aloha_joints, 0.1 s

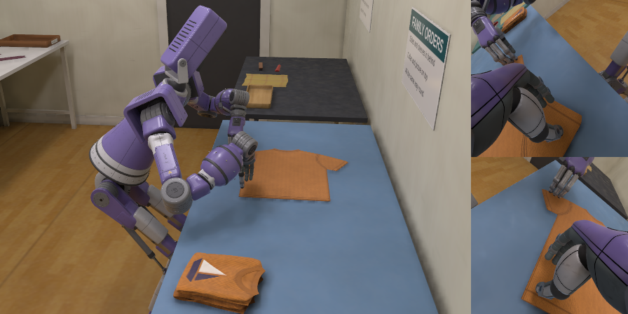R joints 58 53 -23 127 90 -86 -38, 377 -151 845, 0 0 -100, 0 100 0, 40, tips 15 19 124, 21 74 125, 4 74 125, -12 75 122. L joints 48 55 -18 142 87 -84 -30, 310 132 844, 0 0 -100, 0 100 0, 40, tips 15 -19 124, 21 -74 125, 4 -75 125, -12 -75 122. Torso joints 332. Base. Camera 529 -1819 1720, -10 90 -42, 99 11 0
[0.837, 0.957, -0.316, 2.471, 1.520, -1.466, -0.518, 0.42, 0.015, -0.019, 0.124, 0.021, -0.074, 0.125, 0.004, -0.075, 0.125, -0.012, -0.075, 0.122, 1.021, 0.917, -0.403, 2.217, 1.570, -1.505, -0.656, 0.42, 0.015, 0.019, 0.124, 0.021, 0.074, 0.125, 0.004, 0.074, 0.125, -0.012, 0.075, 0.122, 0.332, 0.000, 0.000, 0.000]

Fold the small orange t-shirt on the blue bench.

[0.803, 0.953, -0.332, 2.458, 1.482, -1.445, -0.548, 0.42, 0.015, -0.019, 0.124, 0.021, -0.074, 0.125, 0.004, -0.074, 0.125, -0.012, -0.075, 0.122, 1.004, 0.909, -0.421, 2.194, 1.551, -1.497, -0.689, 0.42, 0.015, 0.019, 0.124, 0.022, 0.074, 0.125, 0.004, 0.074, 0.125, -0.012, 0.076, 0.122, 0.332, 0.000, 0.000, 0.000]
